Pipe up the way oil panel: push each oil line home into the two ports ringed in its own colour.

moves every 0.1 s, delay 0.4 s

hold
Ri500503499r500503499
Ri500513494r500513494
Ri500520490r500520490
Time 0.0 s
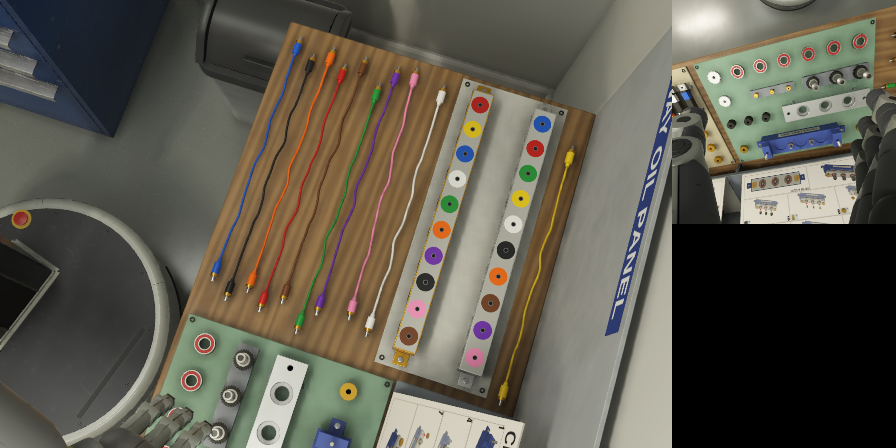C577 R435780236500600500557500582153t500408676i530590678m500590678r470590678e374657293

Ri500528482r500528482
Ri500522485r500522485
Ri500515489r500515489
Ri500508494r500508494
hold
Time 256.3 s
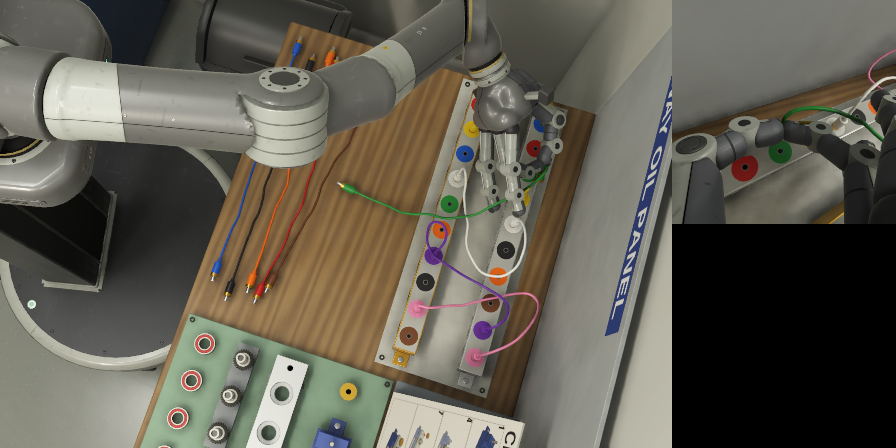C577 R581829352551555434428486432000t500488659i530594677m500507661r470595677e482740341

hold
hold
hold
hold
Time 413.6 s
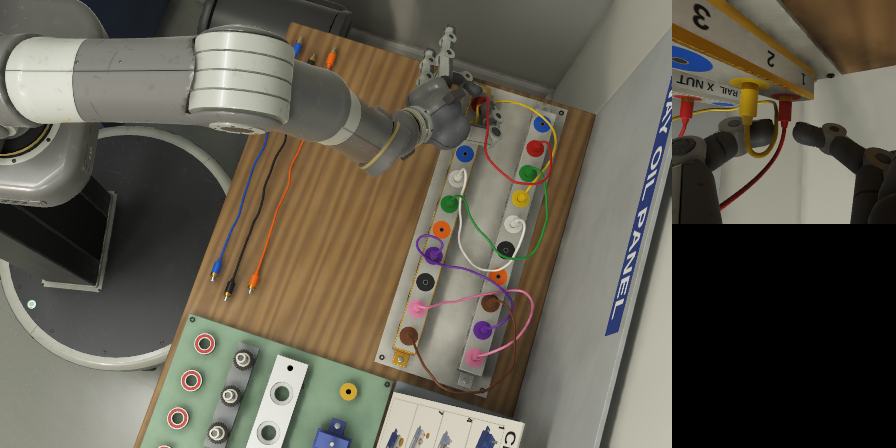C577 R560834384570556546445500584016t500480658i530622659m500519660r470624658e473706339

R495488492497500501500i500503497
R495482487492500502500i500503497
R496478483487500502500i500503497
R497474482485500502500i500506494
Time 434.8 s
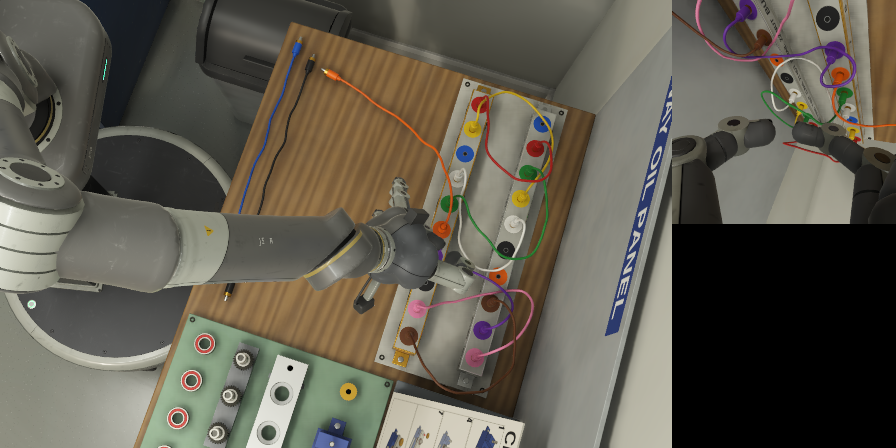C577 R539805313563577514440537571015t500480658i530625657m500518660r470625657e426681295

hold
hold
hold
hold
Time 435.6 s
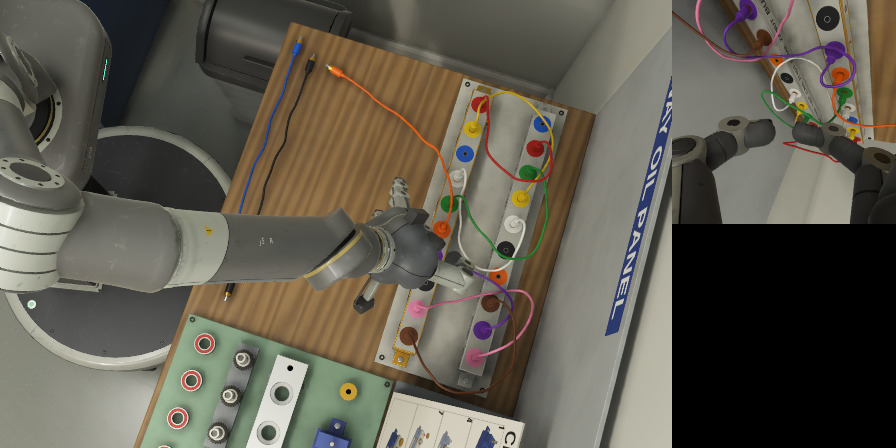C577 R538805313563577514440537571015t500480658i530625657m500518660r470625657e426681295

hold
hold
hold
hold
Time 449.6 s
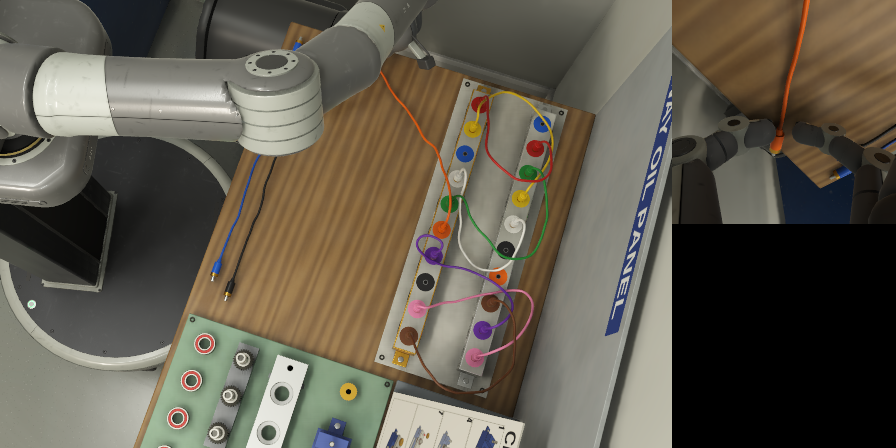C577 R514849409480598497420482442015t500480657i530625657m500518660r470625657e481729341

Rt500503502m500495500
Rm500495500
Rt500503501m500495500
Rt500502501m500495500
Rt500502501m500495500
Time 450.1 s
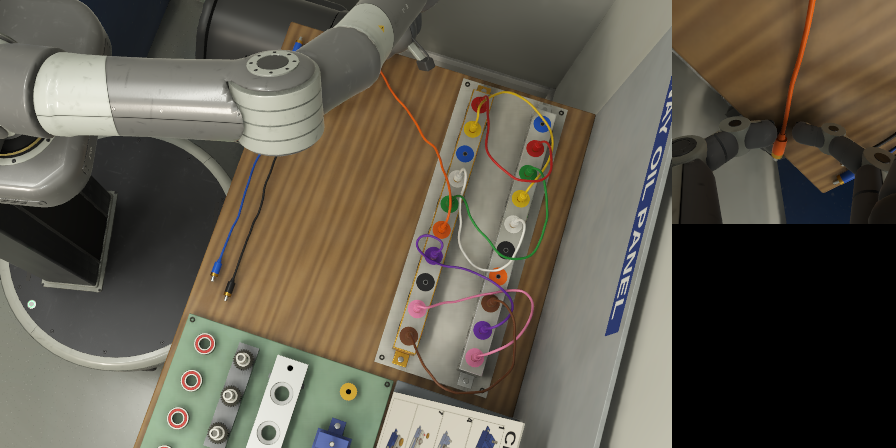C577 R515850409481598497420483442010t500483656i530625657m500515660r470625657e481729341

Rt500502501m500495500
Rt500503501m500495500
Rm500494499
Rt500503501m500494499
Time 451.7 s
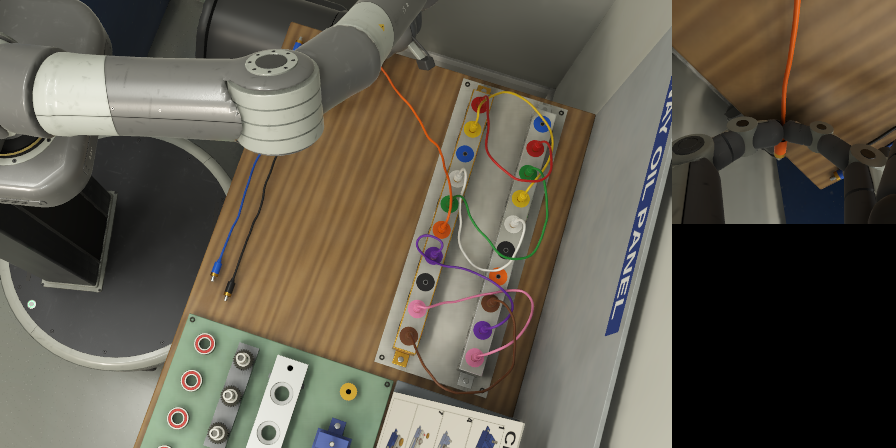C577 R514846409481598497420483442000t500487657i530615665m500508661r470613666e480726341

R500497500i500492505
Ri500492504r500497502
Rr500497501
hold
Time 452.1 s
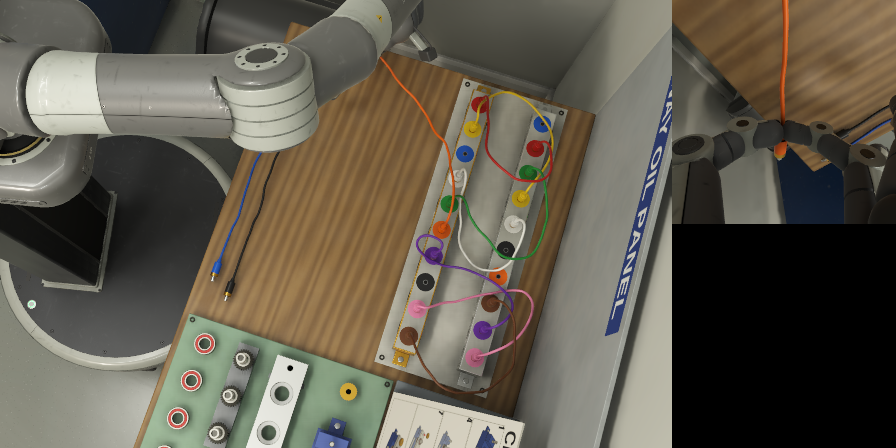C577 R514838409481598497420483443000t500487657i530605671m500507661r470604672e479721340

R500497495499499499500i500497501r500499500
R501491487497499498500r500497501e496491493
R501483476495499496500i500498501r500497501
R501477466494499494500
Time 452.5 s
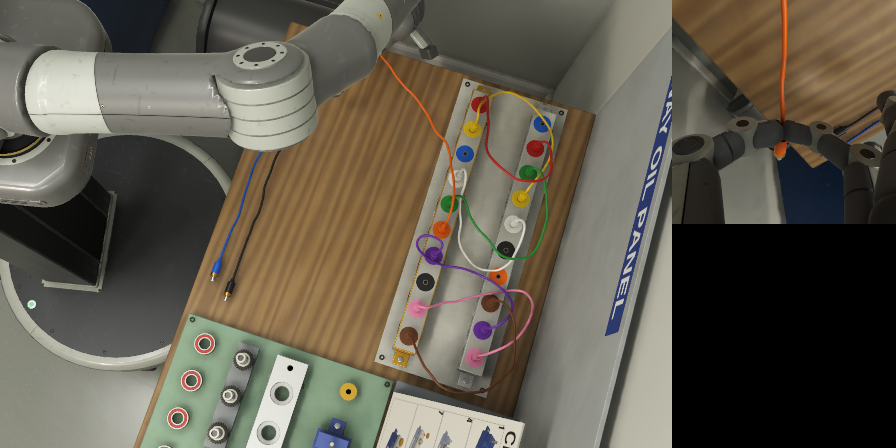C577 R514838408481598497420483443000t500487657i530597675m500507661r470599675e479721340

R501474461493499493500
R501473459492498493500
R502473459491498493500m500490494e481469487
R502473459491499494500t500505498m500489493
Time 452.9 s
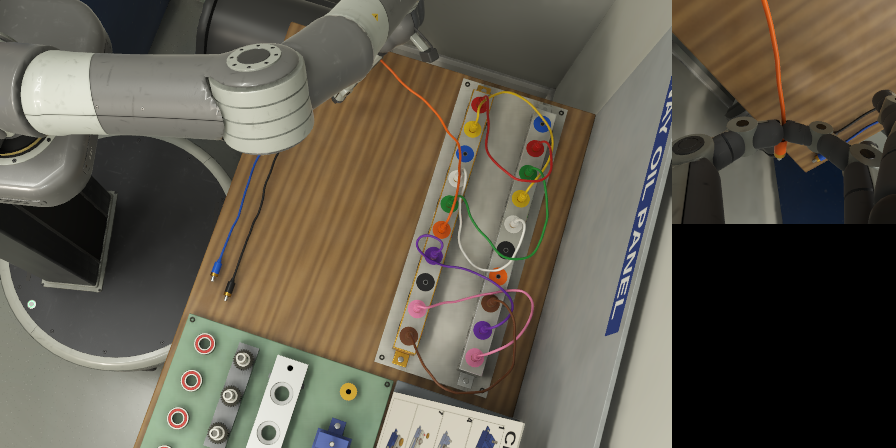C577 R515833401486599492420483442000t500487657i530595676m500507661r470596676e475712336

R503473459492499494500t500506497m500487492
R504474458491498493500t500507496m500486491
R505476458491498492500t500506497m500488492r500499500e479476492
R508479458491499492500t500504498i500499500m500492495r500499501e481480492
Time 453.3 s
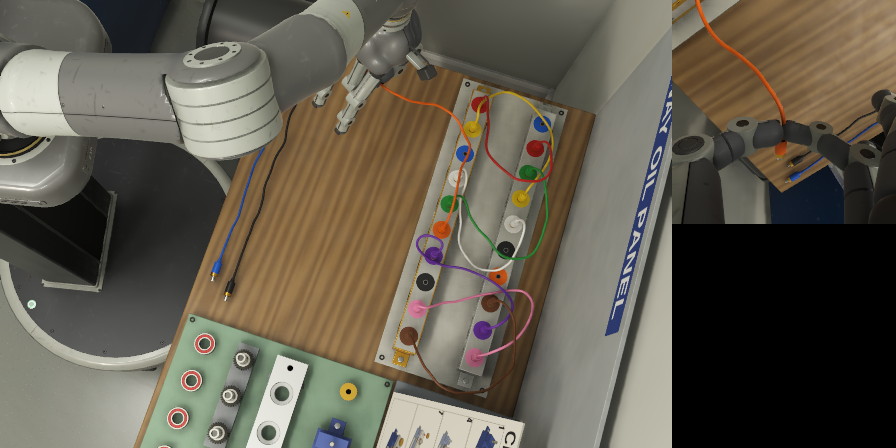C577 R515821382497598480420486442000t500487657i530595676m500507661r470595676e466697329

R512481457491499492500e484484495
R516484457490498492500e487488496
R520488458490498492500t500505498i500501500m500490494e492493497
R524492458490499492500m500491494e497498497
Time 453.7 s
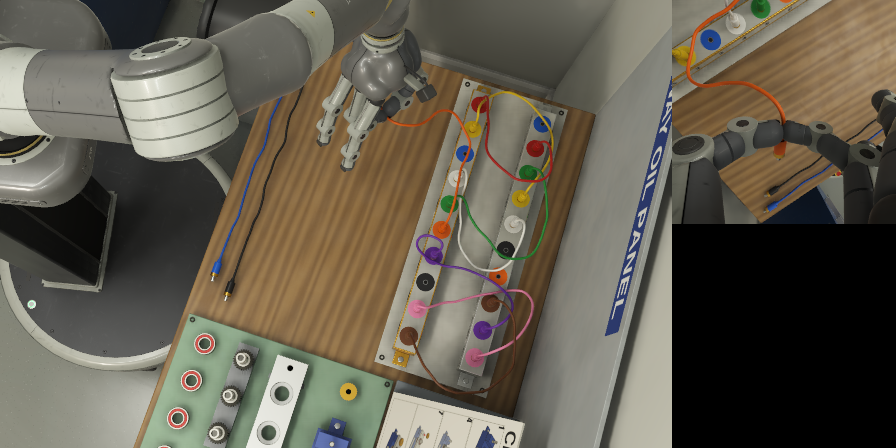C577 R518809363509594467420488442000t500487657i530595676m500507661r470594676e456686325

R528496460490499491500t500505497m500489493r500500499e502504497
R531501463490498491500t500506496m500488492
R534505466491498492500t500506497r500502499
R536509468491498492500t500507496i500502499r500503499
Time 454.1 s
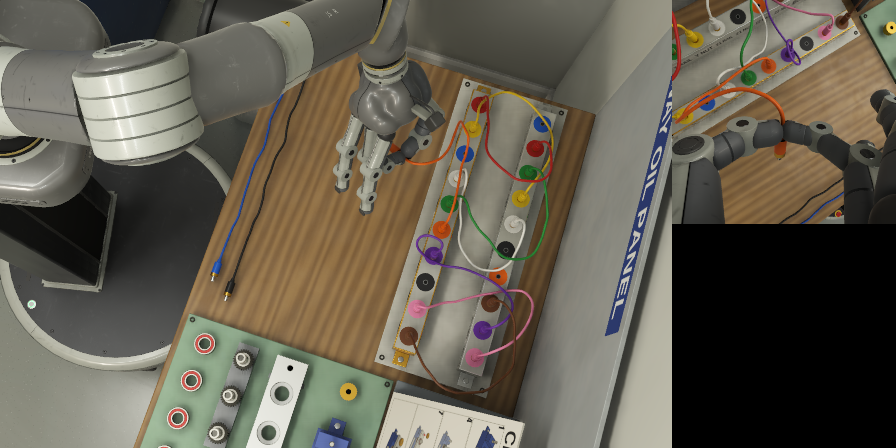C577 R526803343521587455420489441000t500487658i530595676m500507661r470594677e452683323

R536512471492498492500i500503498m500487491r500504498e518523497
R535514473492499492500m500486491e518526495
R533515475493499493500t500508496
R531516477493498493500t500508495m500485490
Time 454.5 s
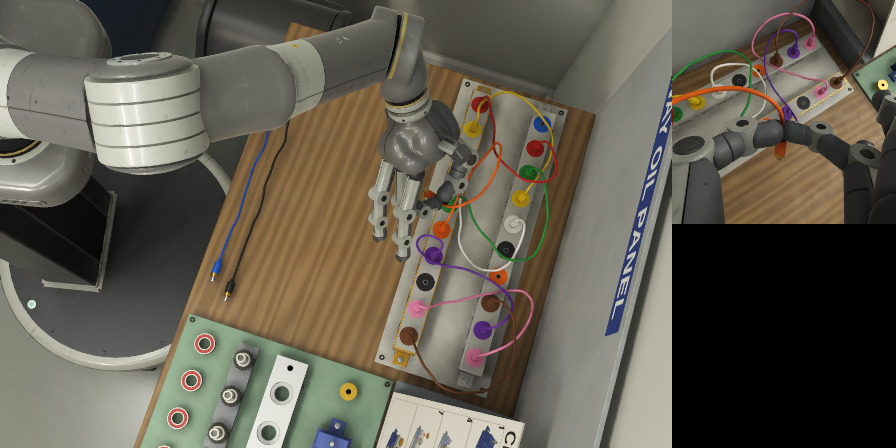C577 R542804324533575442420490441000t500487658i530595676m500507661r470596676e456688322

R528516479494498493500t500509495i500499501m500484489r500499501
R525517482495498494500i500498501r500498501
R521520485496499496500e513527498
R515522489497499497500i500498501r500498501e512527498
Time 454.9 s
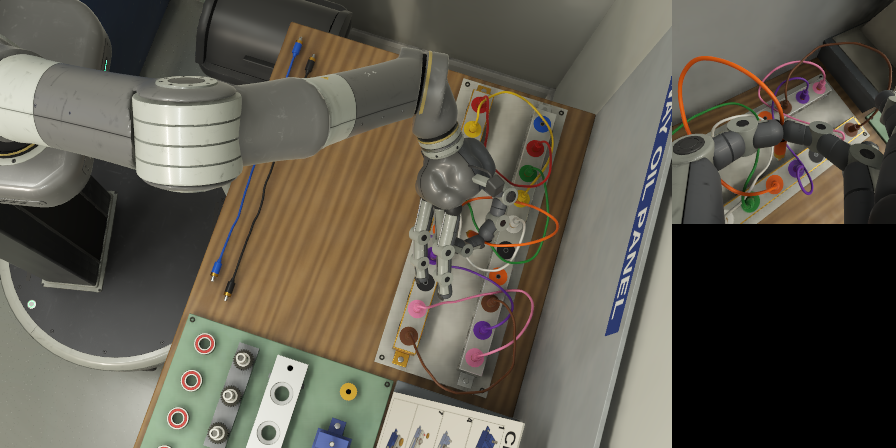C577 R555809314540566436420491441000t500487658i530598675m500507661r470598674e464700321

R509524493498499497500e510523500
R504524498i500499501r500499501e508520501
R501523501e507518501
R500520501t500506497i500499501m500488493r500498501
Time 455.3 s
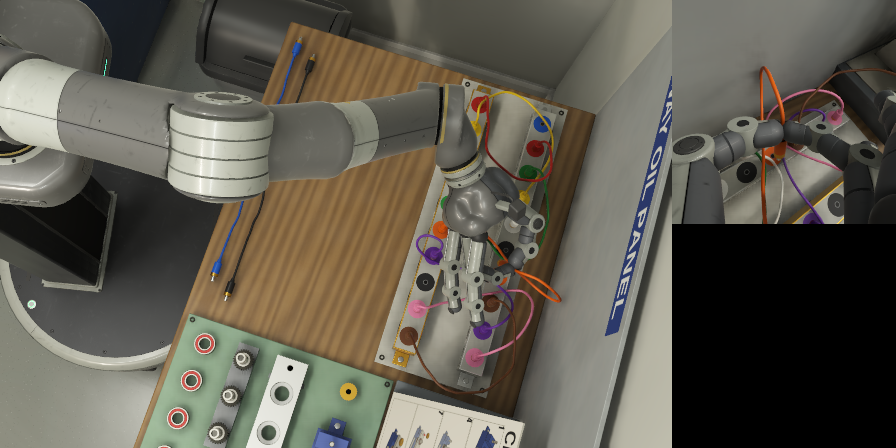C577 R566818305546557432420492440000t500488658i530596676m500507661r470596675e470711320

R499514500t500504498i500498500m500491495
R499506500i500499500
hold
hold
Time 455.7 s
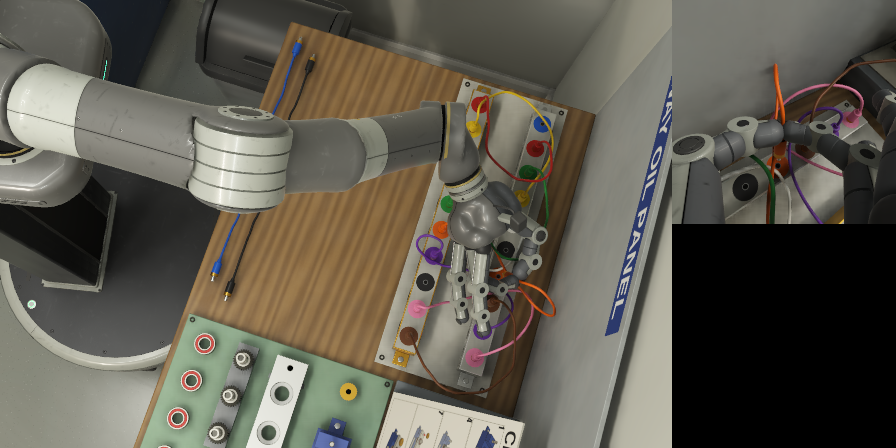C577 R568828304547556432421493440000t500488658i530595676m500507661r470595676e473719321

hold
Rr500501500
R500501500
R499504500
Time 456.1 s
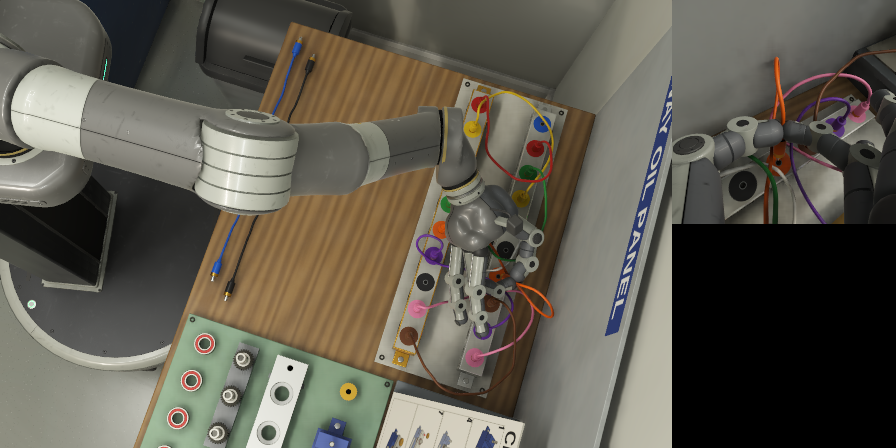C577 R567829304547556432421493440000t500487658i530594676m500507662r470594677e473720321

R499507500
R499507500
R500506500
R500505501t500505497m500490493
R499504501i500502499r500501499
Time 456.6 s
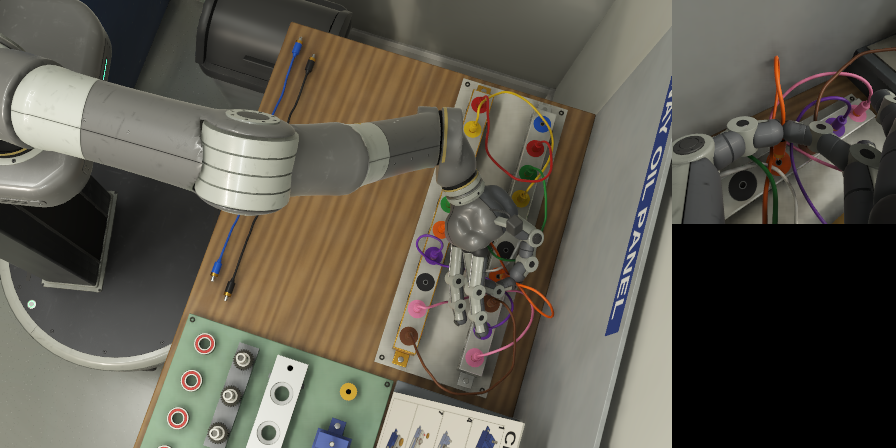C577 R567831304547556432421493440000t500487658i530594676m500507662r470595677e473721321

R498502503i500504498m500489493r500503498
R496501505t500506497i500505498r500504498
R495500506i500505498m500488492r500505498
R495501507t500507496m500487492r500504498
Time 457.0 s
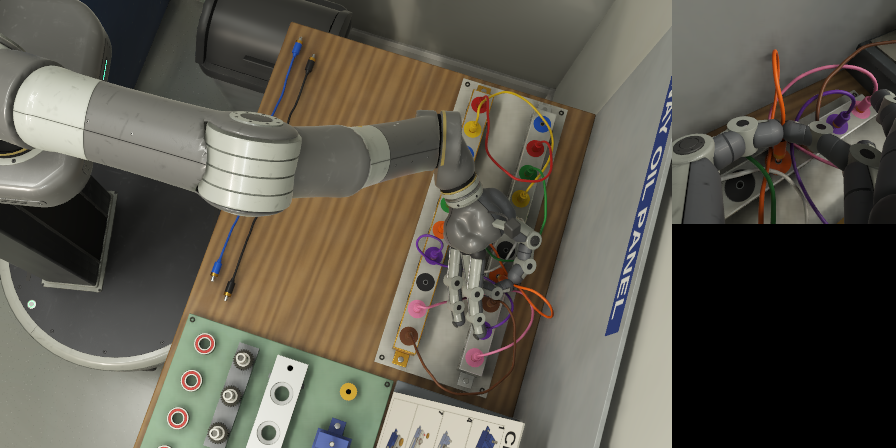C577 R567833304547556432420494440000t500487658i530594676m500507662r470595676e474722321

R496502507m500486491r500502499
R495503507t500508496
R494503507t500508495i500499500m500485490r500499500
R495504506i500498501m500484490r500497501
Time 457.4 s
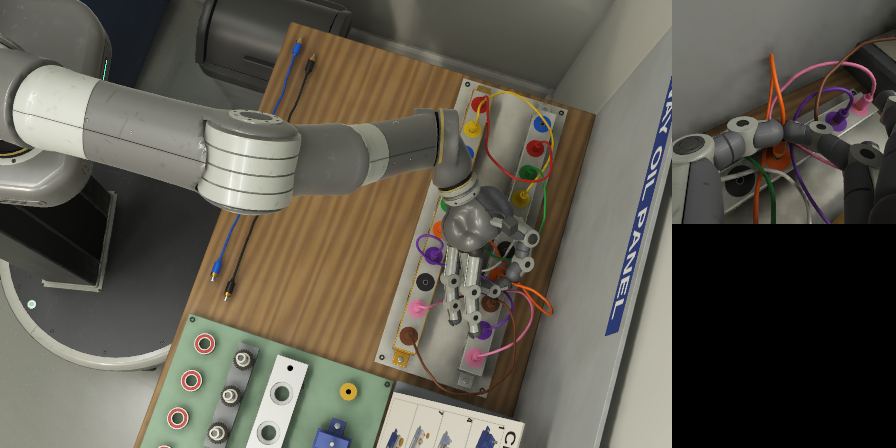C577 R566832305547556432421494440000t500487658i530599674m500507662r470600674e474721322

R497504504t500509495i500497501m500483489r500497502
Ri500497502r500497502
Ri500497501r500497501
hold
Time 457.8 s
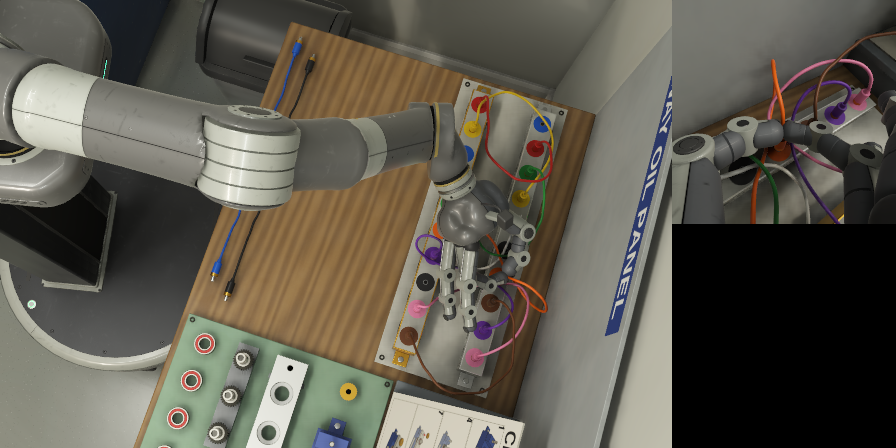C577 R564832308548556432421494439000t500487658i530599674m500507662r470599674e474720323

R498503501499500501500i500498501
R498503501498498504500
R499503501497496507500
R499503501497495508500
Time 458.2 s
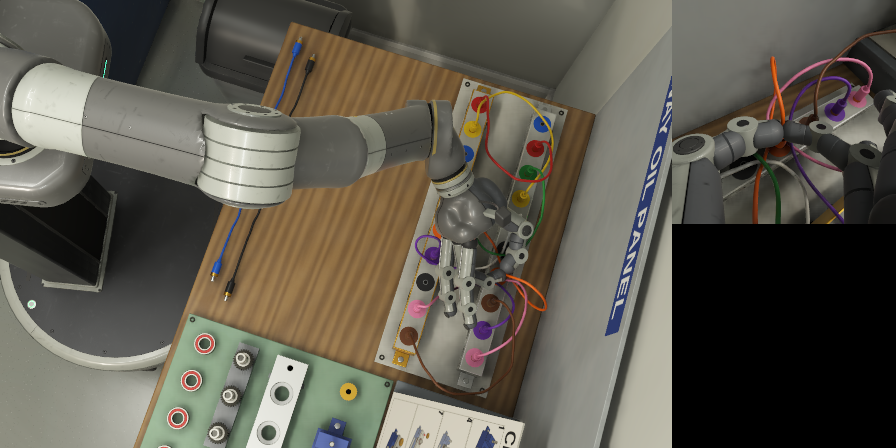C577 R564832308548556432421494439000t500488658i530595676m500507662r470595676e474720323

R499503501496495508500r500500501e500503498
R499503500496496508500
R499503500497496507500
Rr500499500
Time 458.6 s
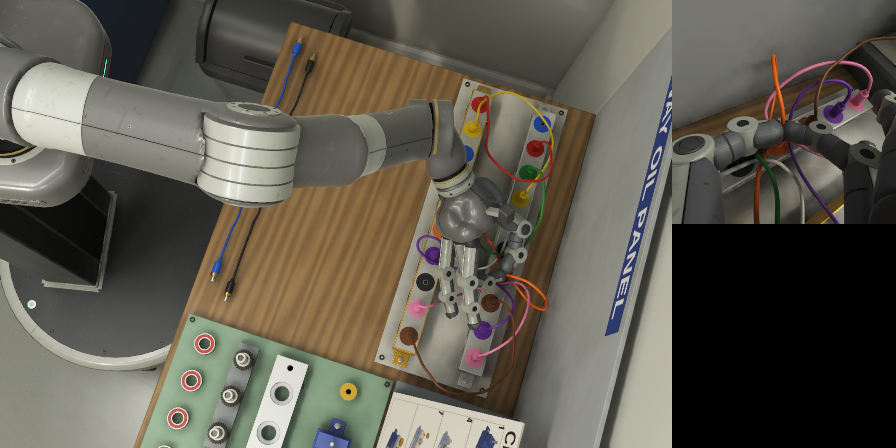C577 R564832308547557433425485436000t500488658i530595676m500507662r470595676e474719323

hold
hold
hold
hold
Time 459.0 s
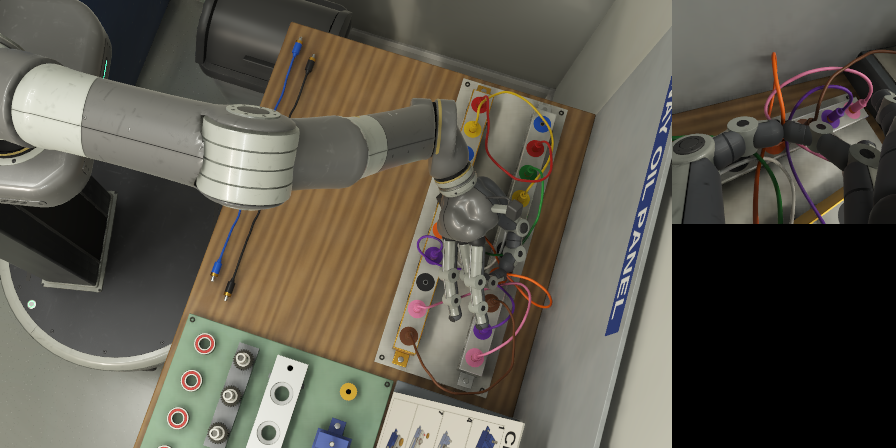C577 R564832308546558433430477432000t500488658i530595676m500507662r470594677e474719322

hold
hold
hold
hold
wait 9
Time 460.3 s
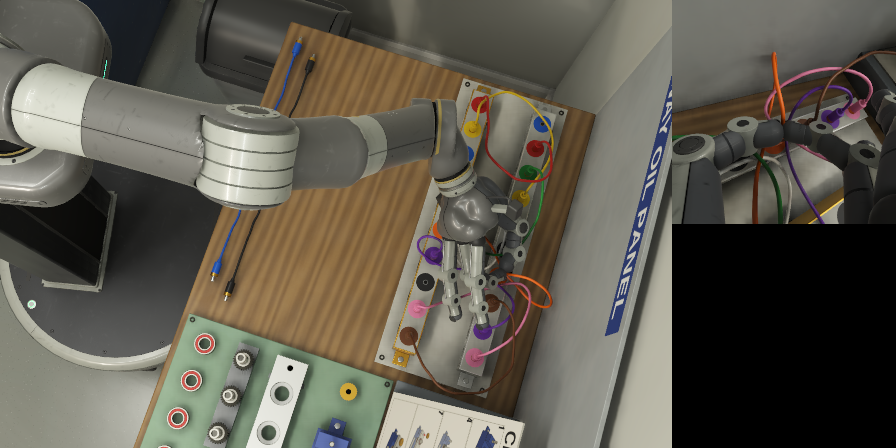C577 R564832308546558433430476432000t500488658i530595676m500507662r470594676e474719322

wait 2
R499507500
R498511500
R498513500500500501500
R498514500
R497512500
hold
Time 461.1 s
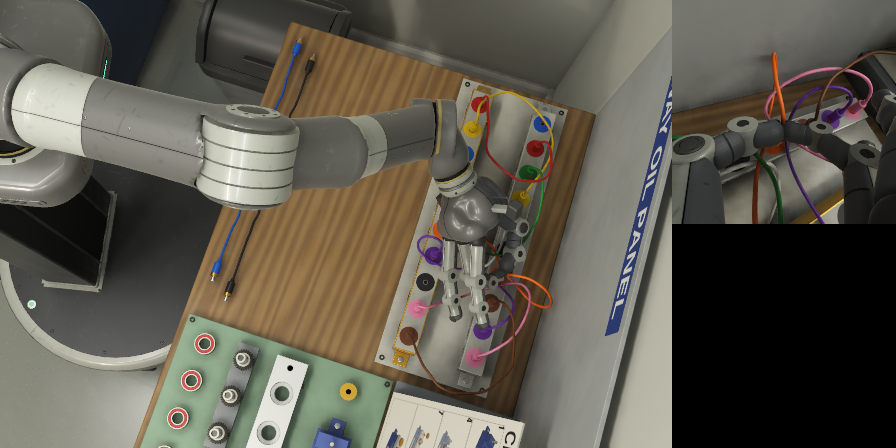C577 R564832308546558433430476432000t500488658i530595676m500507662r470594676e474720322

hold
Rm500484490
hold
hold
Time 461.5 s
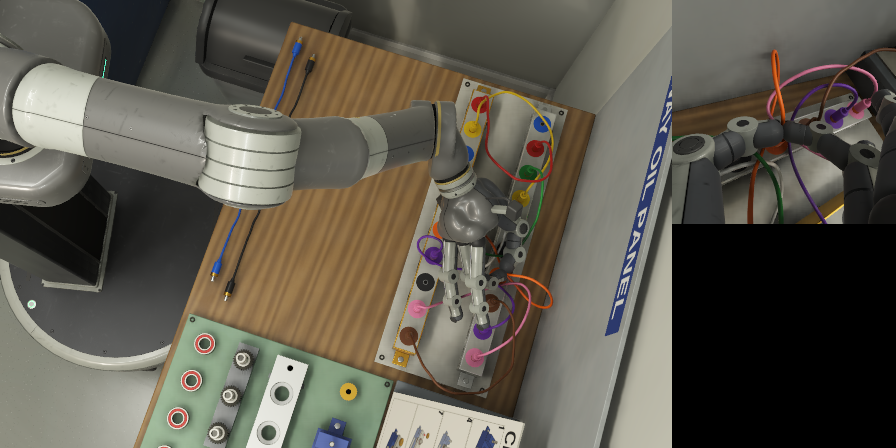C577 R565834308546558433430477432000t500487658i530595676m500507661r470594676e474721323

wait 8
R497507500
R498503500
R498502500t500505497i500508496m500490493r500508496
Rt500498499i500518490m500502497r500520489
Rt500493500i500521487m500510498r500522487
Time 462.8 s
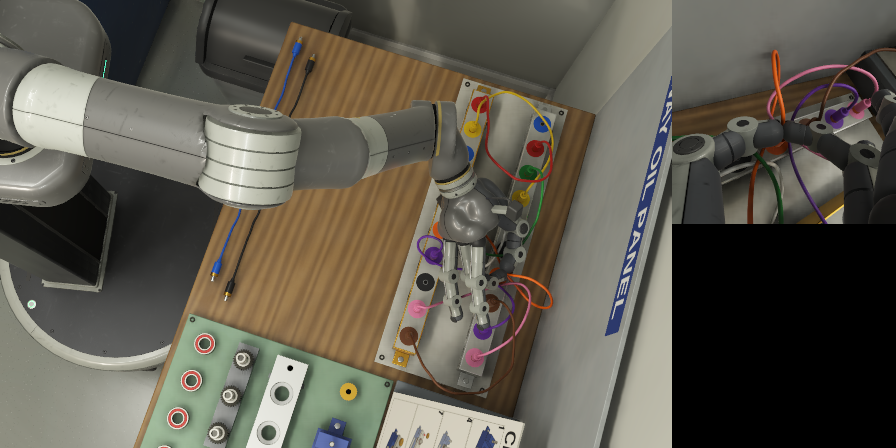C577 R565834308546558433430476432000t500487658i530595676m500507661r470594676e474721323

Rt500493500i500519487m500511499r500520486
Rt500493500i500515489m500511501r500514489
Rt500494501i500510492m500505501
Rm500501501
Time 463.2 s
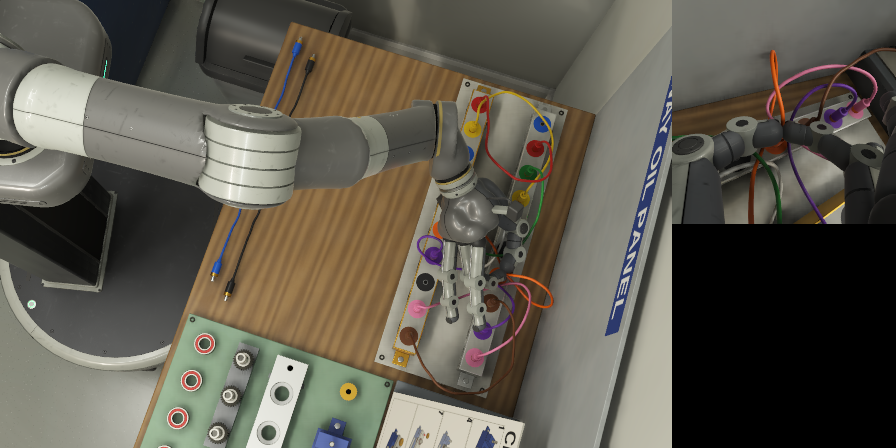C577 R564834308546558433430476432001t500485658i530609669m500509659r470610668e474721323

hold
Ri500504497m500499500
R500499502i500503497
R499494505500500500500i500504496
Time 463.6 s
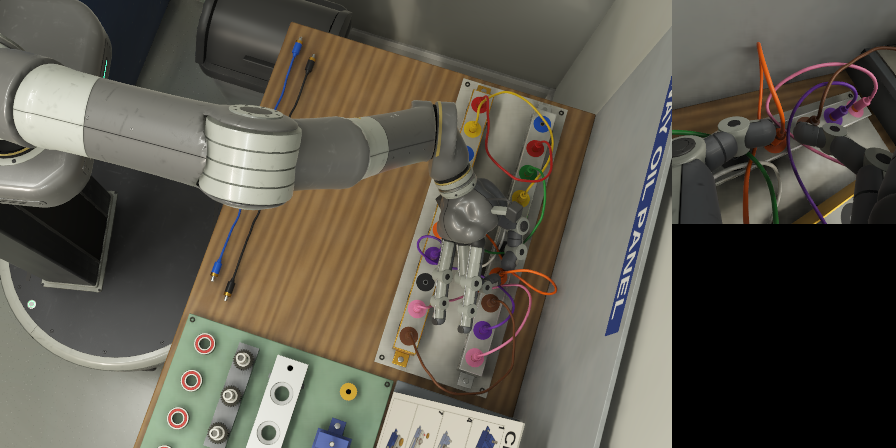C577 R564834308545559433430476432017t500479658i530623659m500519660r470624657e474721323

R498489511502500500500i500501499
R500483521507500499500t500501500
R502478529511500498500e492480496
R503474533513500499500e489479493
